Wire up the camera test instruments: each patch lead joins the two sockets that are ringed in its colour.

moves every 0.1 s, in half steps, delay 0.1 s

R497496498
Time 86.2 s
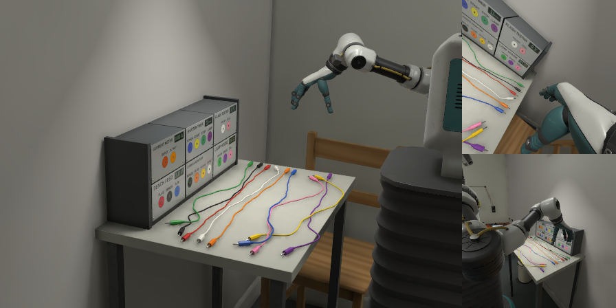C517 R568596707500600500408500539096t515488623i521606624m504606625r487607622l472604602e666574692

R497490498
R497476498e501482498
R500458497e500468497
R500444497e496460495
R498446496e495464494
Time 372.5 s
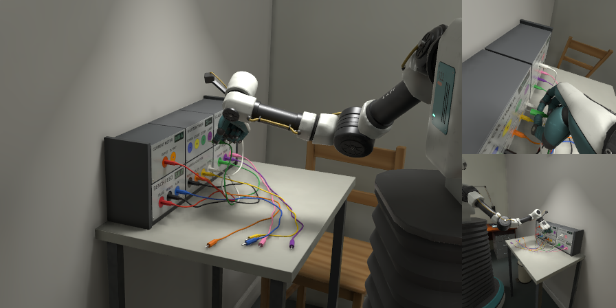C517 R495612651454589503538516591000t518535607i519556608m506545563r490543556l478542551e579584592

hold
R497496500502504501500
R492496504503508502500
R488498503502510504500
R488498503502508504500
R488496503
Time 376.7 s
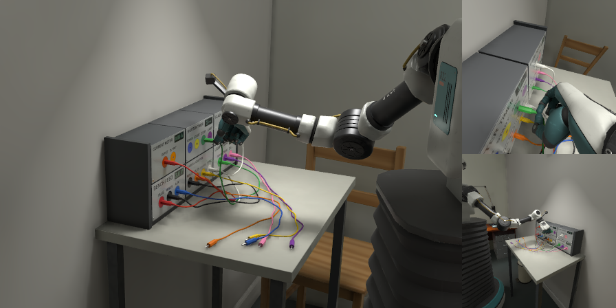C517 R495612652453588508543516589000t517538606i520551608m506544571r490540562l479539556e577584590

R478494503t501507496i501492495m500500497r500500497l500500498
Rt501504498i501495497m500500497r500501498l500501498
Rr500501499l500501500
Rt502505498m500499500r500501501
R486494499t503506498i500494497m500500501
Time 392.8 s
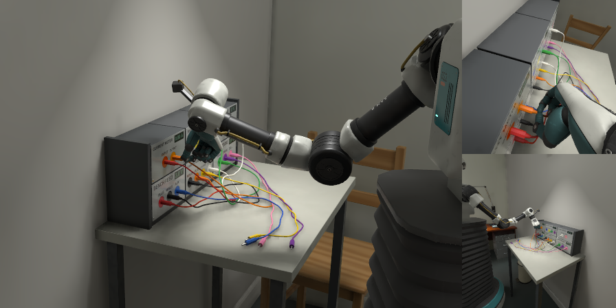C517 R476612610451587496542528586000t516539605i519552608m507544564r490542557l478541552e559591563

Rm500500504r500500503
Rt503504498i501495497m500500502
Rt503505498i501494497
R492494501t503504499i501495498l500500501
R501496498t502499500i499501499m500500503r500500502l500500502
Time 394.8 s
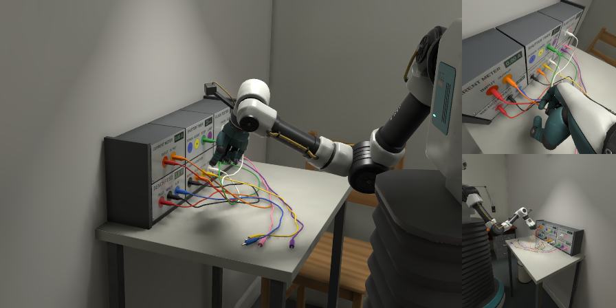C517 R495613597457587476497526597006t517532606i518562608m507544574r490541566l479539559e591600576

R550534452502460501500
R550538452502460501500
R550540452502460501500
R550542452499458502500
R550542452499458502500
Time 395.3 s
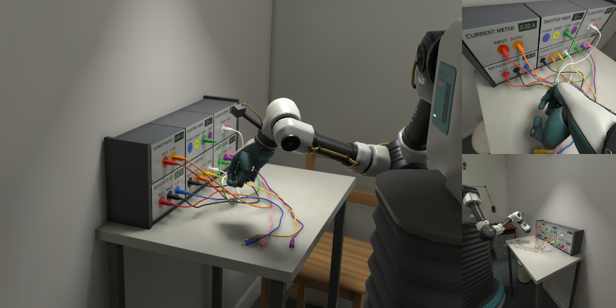C517 R508622585466587464464524590006t517532606i518562608m507544574r490541566l479539559e613598583

R550544452502460501500
R547548453502460501500
R540550458502462501500
R531548466502466501500
R521542476500472500500
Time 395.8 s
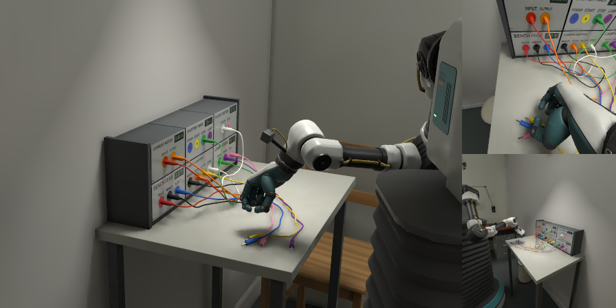C517 R520634575480587455435522573006t517532606i518562608m507544574r490541566l479539559e628595583

R511532486500480500500
R504520495
R500508497500496500500
hold
hold
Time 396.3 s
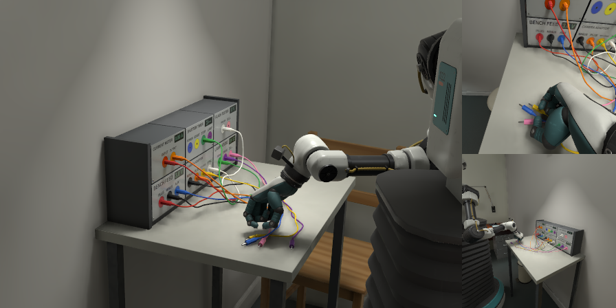C517 R522641572485587453427522564006t517532606i518562608m507544574r490541566l479539559e629595582

hold
hold
R496498499
hold
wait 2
R494508501
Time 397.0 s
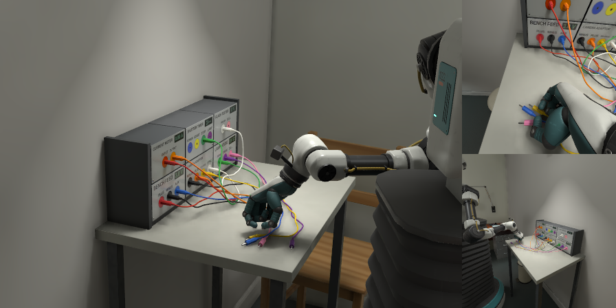C517 R522640572485587453427522564006t517532606i518562608m507544574r490541566l479539559e629595582

R491518505500502500500
R488526506
R488528506
R492524504
R496516502
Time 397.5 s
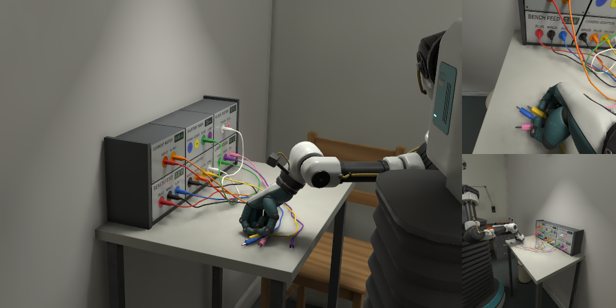C517 R520647574485587453427523565006t517532606i518562608m507544574r490541566l479539559e627598578

R498506499
hold
hold
hold
Rt500505500i500495500
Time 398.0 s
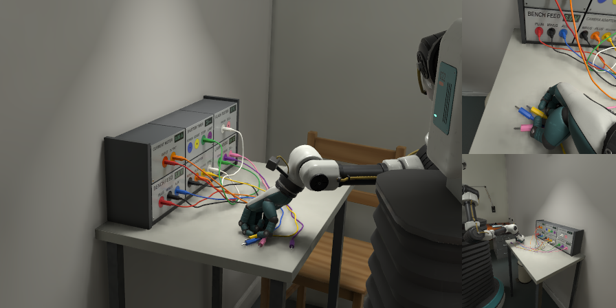C517 R520648574484587453427522565006t517532606i518561608m507544574r490541566l479539559e627599578

hold
R500500497i500495500
Rt500499500i500499500
Rt500500499i500497499
Rt501503497i501495497m500500497r500500497l500500498
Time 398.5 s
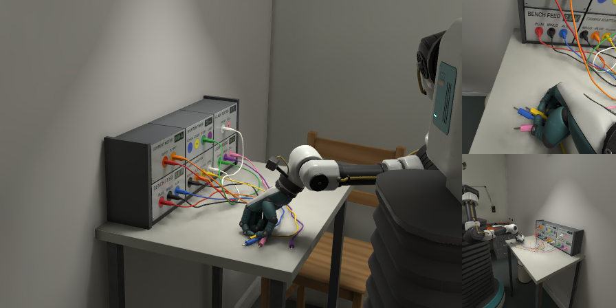C517 R520648574484587453427522565001t517535607i518557608m507544574r490541566l479539559e627599578

Ri501495498
Rt501505498i501495498m500500497r500500497l501500497
R497498500t500506498m500500497r500500497
R495498504t500507497i501494497m500500497l501501498
R491498511t501506497m500500497r500500497l501501498
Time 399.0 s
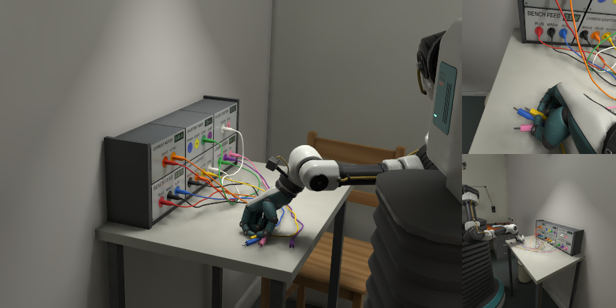C517 R520648575485587453427522565001t517534606i519556608m507544569r490540561l479539556e626599578

R487498520t500504498i500496498m500500497l500500498
R484498528i500497499m500500497r500501498l500501498
R482498529m500500499
R485500526l500501500
R487500520m500500501r500501500
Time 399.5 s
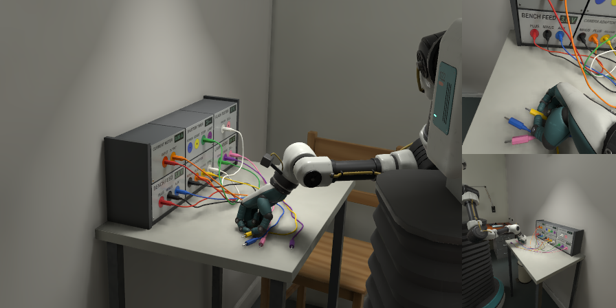C517 R516648581485587453427522565001t517534607i518556608m507544566r490541559l479541553e623596583

R491500511i501497498
Ri501496498
Rt500502499i500498499
Rt500501500i499500500
Rt500498500i499502500
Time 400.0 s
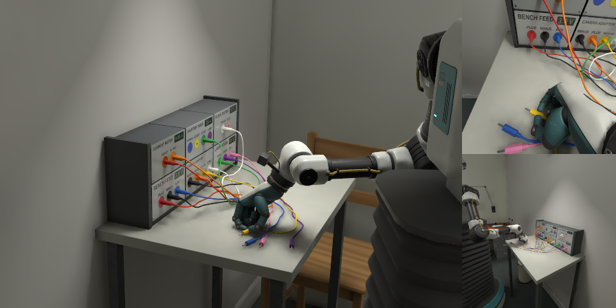C517 R515648583484587453427522565001t517534607i519556608m507544566r490542559l479541553e622596584

Rt500495500i499505500
Rt500495501i499506500
Rt500498500
hold
Ri499503501
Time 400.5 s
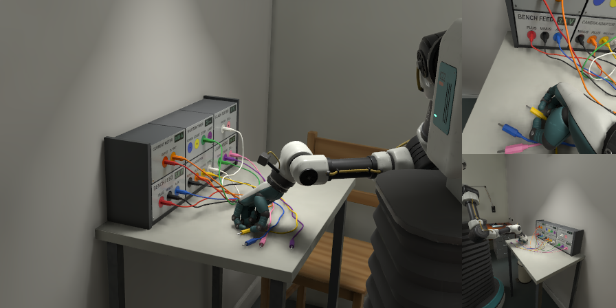C517 R515647583484587453427522565008t517530607i518561608m507544566r490542559l479541553e622596584

Ri499503502
Ri499503502
Ri499504502
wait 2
R500502497502504501500
R500504497505510506500
R501504496510516510500
R501506496513520515500
R499506494517522518500
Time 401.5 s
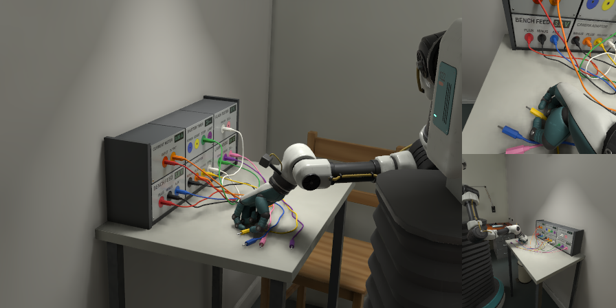C517 R515648583476588459431515571008t517530607i518562608m507544566r490542559l479541553e625599578

R501506496517522518500
R501506496512520514500
R501506496507514511500
R500504497504508505500
Ri500501501
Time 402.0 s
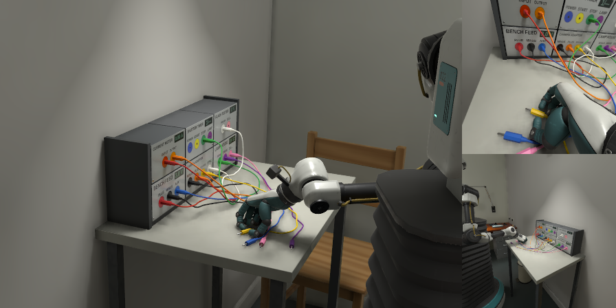C517 R514648583460587473442499581009t517530606i518563608m507544566r490542559l479541553e628604567

hold
Rt500505500i501495500m499499508r500498507l500498506
hold
Ri501494499
Ri500495500m500501502
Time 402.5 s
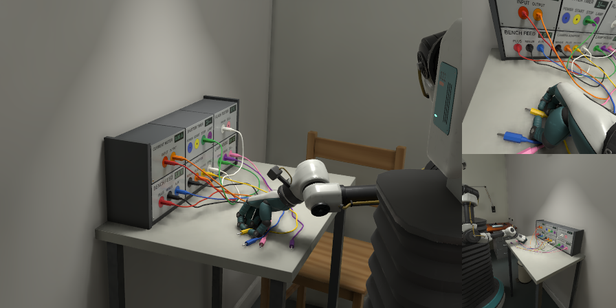C517 R514649583459587473442498582002t518534606i519559608m506543573r490540565l478539559e628604566

Rt500498500i500499499
Rt500500499i500498498m500500499r500500499l501500499
Rt500503498i501496497m500500497r500500497l501500497
Rt500504498i501495498
Rt500505499m500500497r500500497l501500497
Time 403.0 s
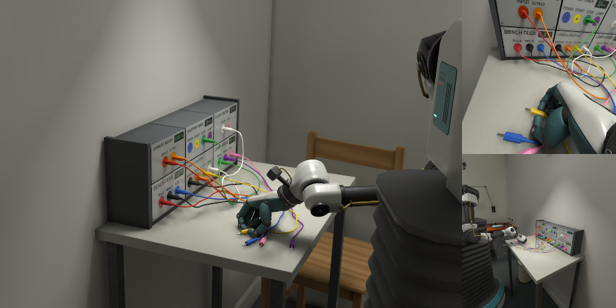C517 R514649583459587473442499582001t518534605i519557607m506543572r490540564l479539557e628604566

Ri501495499m500500497r500500497
Ri500494498m500500497l500500498
Rt499505498m500500497r500500497l500500498
hold
Rt500505498m500500497r499501497l500501498
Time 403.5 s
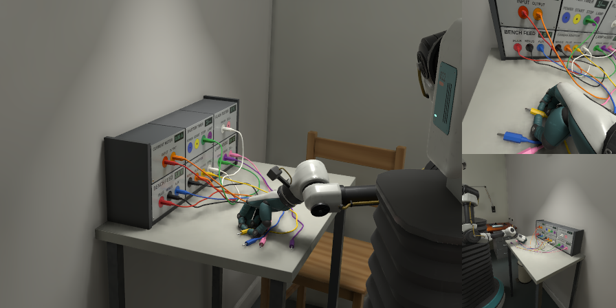C517 R514649583459587473442498582000t518535605i519556607m506544568r491540559l479539554e628604566

R500500497t501509496i502491496m500500497
R500496497t501513494i502488494
R500486497501504498500i502488493m500501498r500501499l500501499
R497472498503508500500t501512494i500488493
R495456504503514500500t502508496i498492496m500501498r500501499l500501499
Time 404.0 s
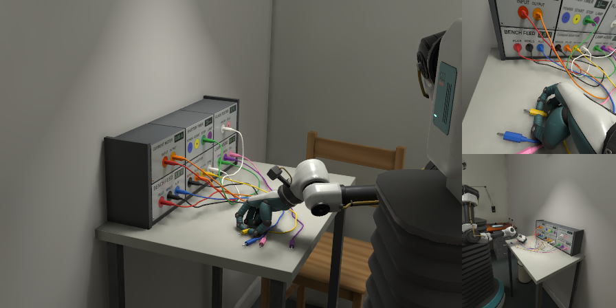C517 R515647583460588474444498583000t517535606i522556608m506544564r490541557l478541552e628604566

R492444514503520500500t502507497i497494497r500501499l500501499
R487438533503526500500
R481434551504530498500r500502499
R475434564504530498500
R472436572504530498500t501507496i501493496
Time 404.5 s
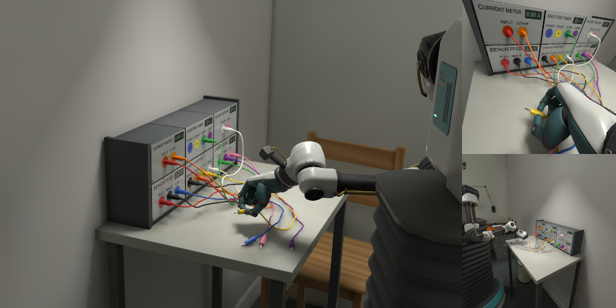C517 R512634591456588485461496592000t518535606i519556608m506545562r490543556l478542551e622603572

R470440578506532499500i501494497
R469440580506532499500
R469442582505532496500i501493496
R470444581505532496500i501494497
R469446582506534499500
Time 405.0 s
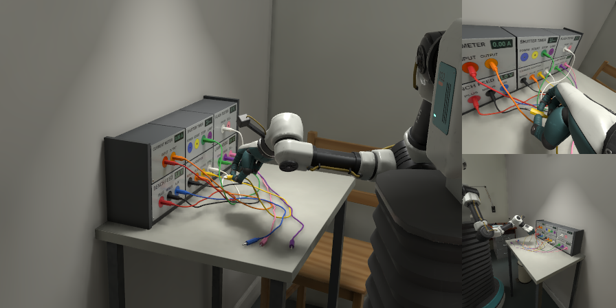C517 R504619612455589500487493599000t518535606i518556608m506545562r490543555l478542551e606598583

R469448582506534499500t501508496i502492496
R469452582506534499500t501507497i502493496
R470458581504534498500i501493496
R471470574506534499500t501509496i501492495
R470484558507532498500t501510495i501490494
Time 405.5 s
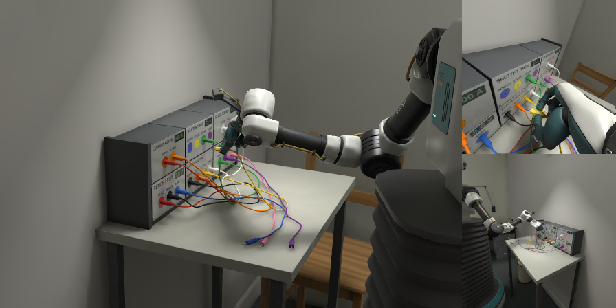C517 R497608633458589516516490598000t518535606i519556608m506545562r490543555l478542551e586593585

R474502540507528498500t501511494i502489493
R477516523504524498500t501513493i502488492
R483520509503520500500t502514492i503487492
R488516503503514500500t501510495i501490494
R493508499503508500500t501506497i500494496
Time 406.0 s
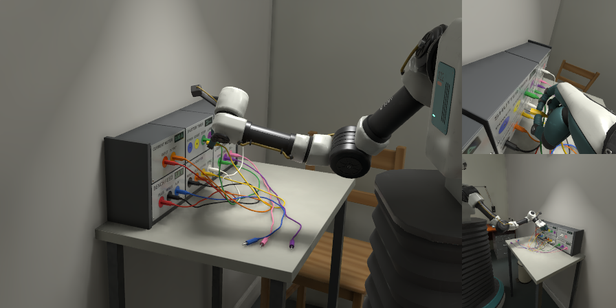C517 R491611642464589527536487592000t518535606i519556608m506545562r490543555l478542551e572592577

hold
hold
hold
hold
R502496497
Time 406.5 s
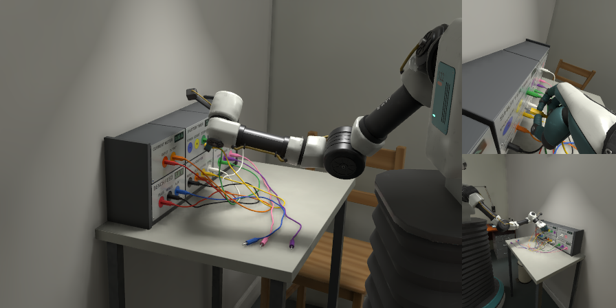C517 R490612642465589529539486591000t519535606i520556608m506545562r490543555l478542551e571592576

R505496496
R507494498
hold
hold
hold
R497498500
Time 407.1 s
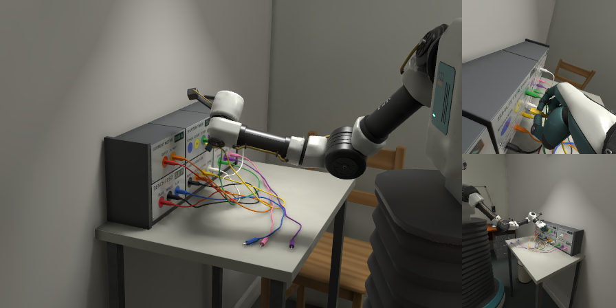C517 R491612642465589529539486591000t519535606i520556608m506545562r490543555l478542551e571592577

R493498502500502503500
R488498503
R488498503
R488496503
R490496503
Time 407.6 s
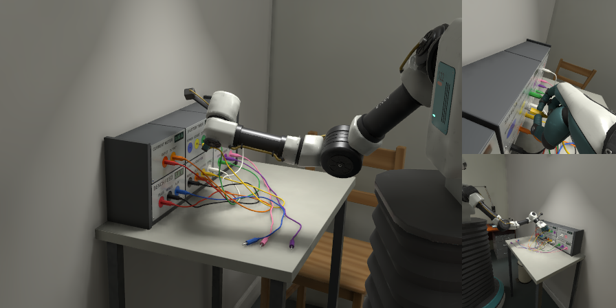C517 R488612644464589529539486591000t519535606i520556608m506545562r490543555l478542551e568591576

R494494501
R497494500
R498494499
hold
R501494498
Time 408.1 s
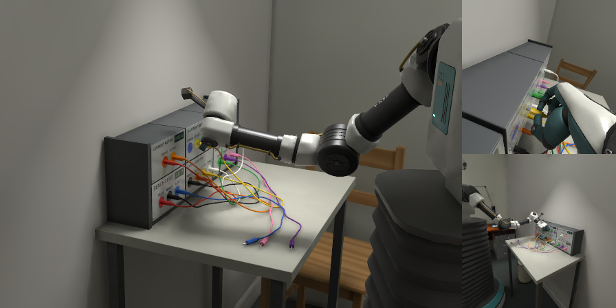C517 R487612644464589529539486591000t518535606i520556608m506545562r490543555l478542551e567590575

R501494498t501508496i500492496
Rt501507497i500493496
Rt501506497i501494497
R501496498
Rt502507496i502493496
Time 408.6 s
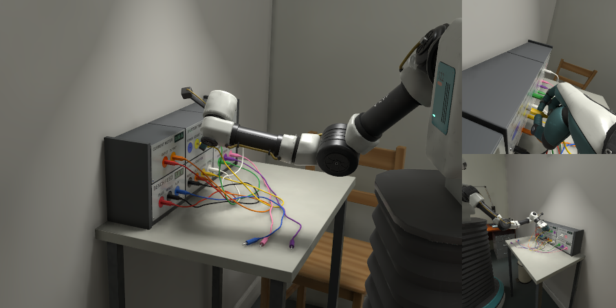C517 R487612644464589529539486591000t518535606i519556608m506545562r490543555l478542551e567590576

R497494498i501493496
R494494498t502508496i501492495
R490494500t501510495i501490494
R490496500t501511494i502489494
Rt502513493i503488493
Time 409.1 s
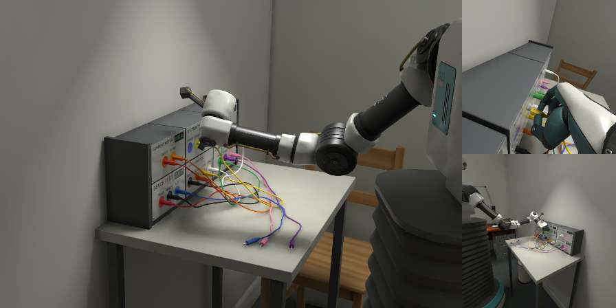C517 R485612644464589529540486591000t518535606i518556608m506545562r490543555l478542551e565589575

R497496498t503514492i503486491
Rt503516491i504485490
hold
Rt502512494i503488493
R500496497t501504498i501496498
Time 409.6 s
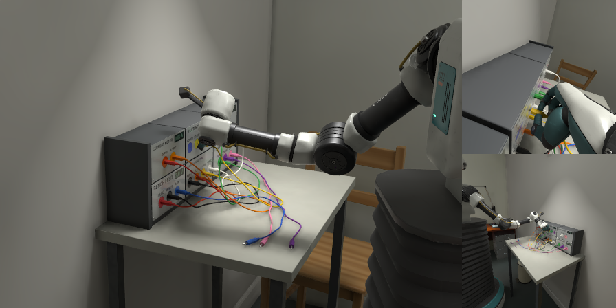C517 R485612644464589529540486591000t518535606i518556608m506545562r490543555l478542551e565589575

R502496497t500499500i500501500
R508498496t500496500i500503500
R515500494t500496501i500503500
R529500489t500497500
R537500485t499505501i500495500m500499512r500497511l501497509
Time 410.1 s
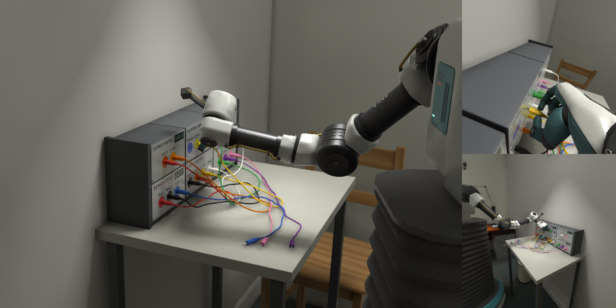C517 R487612643464589529539486591006t518531606i518559608m506545562r490543555l478542551e568591576

R534500489t499505500
R522500492i501494499
R511498496t500503500i501494499
Ri501495499
Rt500503500i500495499
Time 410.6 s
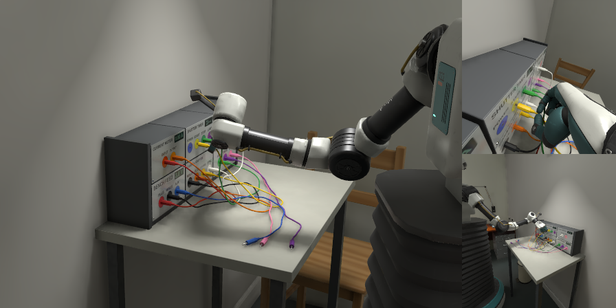C517 R492613642464589529539486591000t517537607i519551608m506544574r490540566l479539560e573593577

R500496500t500504499
R498494499t500505499i501497498
R496494499t501504497
R490494500t501508495i502492494m500500498r500500497l500501498
R486494502t501512493i502488492m500500497l501500497
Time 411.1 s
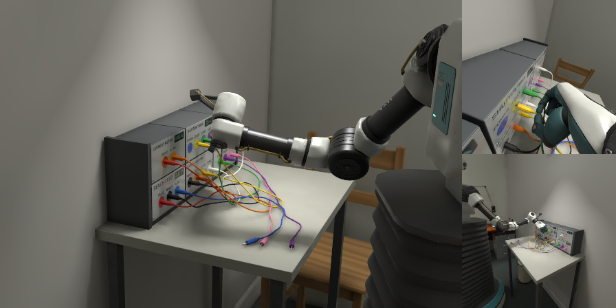C517 R492613642465589529540486591000t517537607i519551608m506544574r490540566l479539559e572592577

R480492502t502513492i503488491m500500497r500500497l501500497
R479492504i503488492m500500497r500500497l501500497
R478494503m500500497r500500497
R478496503m500500497r500500497l500500498
Rm500500497r500500497l500500498
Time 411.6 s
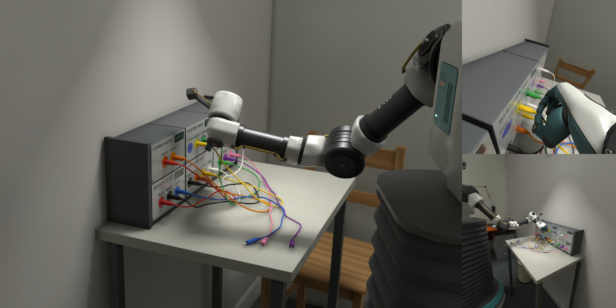C517 R490612643465589529540486591000t517538606i519551608m506544568r490540561l479539555e569591576

Rt501510495i502490494m500500497l500500498
Rt501511494i502489493m500500497r500501498l500501498
R484494501t502512494m500500497
Rt502512493i502488492m500501498r499501499l500501499
Rr499501499l500501499
R490494500t502511494i502490493l500501500
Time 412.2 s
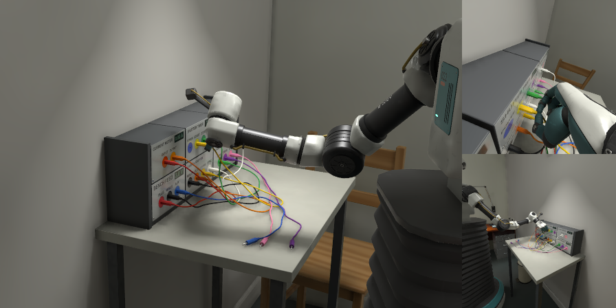C517 R490612643465589529540486591000t517538606i520551608m506545564r490541557l478541552e569591576

R500498497t501505497i500498497m500499504r500500502l500500503
R505498496t501497499i499507499r500499507l500499503
R505498496t501494500i499510500m500500506r500499505l501498506
R504494498t501493501i499510501m500500504
R504488495i499505501r500500502l501499504
